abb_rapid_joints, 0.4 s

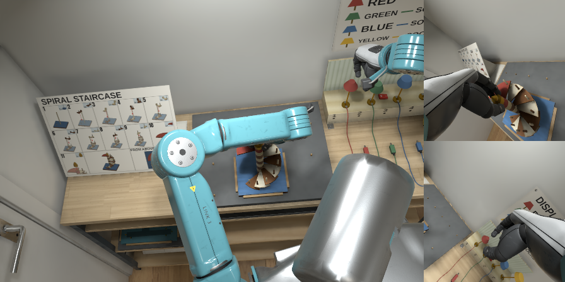R joints 139 51 -105 115 86 -78 64, 500 -212 1142, 0 0 -100, 100 0 0, 16, tips 15 25 124, 15 69 125, 7 44 74. L joints 125 9 -111 104 86 -96 136, 480 69 1008, 0 0 -100, -68 -73 0, 19, tips 15 -29 125, 24 -63 126, 7 -64 126. Torso joints 270. Base. Camera -28 191 1953, 51 0 -86, -24 -96 -14
T_ROB_R: MoveAbsJ [139.2,51.2,-105.3,114.9,86.3,-77.5,64.1], vmax, fine, tool0;
T_ROB_R: g_MoveTo 16.3;
T_ROB_R: Set_thumb [15.3,25.2,123.9];
T_ROB_R: Set_index [15.1,69.2,125.2];
T_ROB_R: Set_middle [6.6,43.6,74.4];
T_ROB_L: MoveAbsJ [125.3,9.5,-111.4,104.3,86.3,-95.5,136.3], vmax, fine, tool0;
T_ROB_L: g_MoveTo 19.4;
T_ROB_L: Set_thumb [15.0,-29.1,124.7];
T_ROB_L: Set_index [23.6,-63.4,126.1];
T_ROB_L: Set_middle [6.6,-63.7,125.7];
Set_torso [270.2];
Set_base [0.0,0.0,0.0];

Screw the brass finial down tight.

T_ROB_R: MoveAbsJ [139.3,51.2,-105.3,114.9,86.4,-77.6,64.1], vmax, fine, tool0;
T_ROB_R: g_MoveTo 16.0;
T_ROB_R: Set_thumb [15.5,25.5,123.9];
T_ROB_R: Set_index [15.0,68.5,125.1];
T_ROB_R: Set_middle [6.6,43.3,74.0];
T_ROB_L: MoveAbsJ [126.0,14.3,-111.2,111.2,79.2,-89.5,125.9], vmax, fine, tool0;
T_ROB_L: g_MoveTo 2.0;
T_ROB_L: Set_thumb [15.9,-36.5,123.2];
T_ROB_L: Set_index [23.0,-56.5,124.6];
T_ROB_L: Set_middle [6.7,-58.4,124.1];
Set_base [0.1,0.0,0.0];
